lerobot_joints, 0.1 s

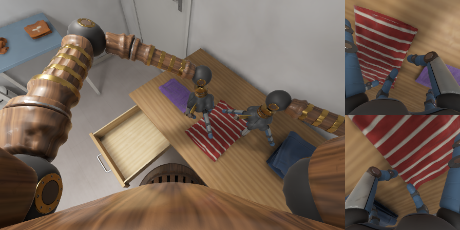R joints 92 77 -121 132 59 -77 89, 403 -410 830, 0 0 -100, 75 -66 0, 43, tips 0 -31 179, 146 0 157, 0 31 179, -145 0 159. L joints 9 84 -112 106 84 -62 22, 469 -155 861, -12 -13 -98, -27 96 -9, 43, tips 0 31 179, 146 0 157, 0 -32 179, -140 0 163. Torso joints 368. Base. Head 0 63. Camera 99 -4 1592, 45 0 -89, 0 -100 0
{"right_j1.pos": 91.7, "right_j2.pos": 77.4, "right_j3.pos": -120.5, "right_j4.pos": 132.0, "right_j5.pos": 59.1, "right_j6.pos": -77.3, "right_j7.pos": 88.8, "right_grip.pos": 22, "right_thumb_x.pos": 0.0, "right_thumb_y.pos": -31.3, "right_thumb_z.pos": 178.9, "right_index_x.pos": 146.5, "right_index_y.pos": 0.0, "right_index_z.pos": 157.0, "right_middle_x.pos": 0.2, "right_middle_y.pos": 31.5, "right_middle_z.pos": 178.9, "right_ring_x.pos": -144.7, "right_ring_y.pos": 0.2, "right_ring_z.pos": 158.8, "left_j1.pos": 9.0, "left_j2.pos": 84.2, "left_j3.pos": -111.8, "left_j4.pos": 105.5, "left_j5.pos": 84.2, "left_j6.pos": -62.4, "left_j7.pos": 22.4, "left_grip.pos": 22, "left_thumb_x.pos": 0.0, "left_thumb_y.pos": 31.4, "left_thumb_z.pos": 178.8, "left_index_x.pos": 146.1, "left_index_y.pos": -0.2, "left_index_z.pos": 157.4, "left_middle_x.pos": 0.1, "left_middle_y.pos": -31.6, "left_middle_z.pos": 178.8, "left_ring_x.pos": -139.9, "left_ring_y.pos": -0.1, "left_ring_z.pos": 162.9, "t1.pos": 368.2, "forward.pos": 0.0, "left.pos": 0.0, "turn_left.pos": 0.0, "pan.pos": 0.1, "tilt.pos": 63.0}

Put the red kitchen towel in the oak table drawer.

{"right_j1.pos": 91.9, "right_j2.pos": 77.4, "right_j3.pos": -121.3, "right_j4.pos": 133.7, "right_j5.pos": 58.3, "right_j6.pos": -77.6, "right_j7.pos": 89.9, "right_grip.pos": 22, "right_thumb_x.pos": 0.0, "right_thumb_y.pos": -31.4, "right_thumb_z.pos": 178.9, "right_index_x.pos": 146.5, "right_index_y.pos": 0.0, "right_index_z.pos": 156.9, "right_middle_x.pos": 0.2, "right_middle_y.pos": 31.5, "right_middle_z.pos": 178.8, "right_ring_x.pos": -146.0, "right_ring_y.pos": 0.2, "right_ring_z.pos": 157.9, "left_j1.pos": 6.1, "left_j2.pos": 83.8, "left_j3.pos": -111.4, "left_j4.pos": 102.9, "left_j5.pos": 83.6, "left_j6.pos": -64.1, "left_j7.pos": 30.9, "left_grip.pos": 22, "left_thumb_x.pos": 0.0, "left_thumb_y.pos": 31.6, "left_thumb_z.pos": 178.8, "left_index_x.pos": 145.7, "left_index_y.pos": -0.2, "left_index_z.pos": 157.9, "left_middle_x.pos": 0.1, "left_middle_y.pos": -31.6, "left_middle_z.pos": 178.7, "left_ring_x.pos": -145.5, "left_ring_y.pos": -0.1, "left_ring_z.pos": 157.2, "t1.pos": 368.1, "forward.pos": 0.0, "left.pos": 0.0, "turn_left.pos": 0.0, "pan.pos": 0.2, "tilt.pos": 63.0}
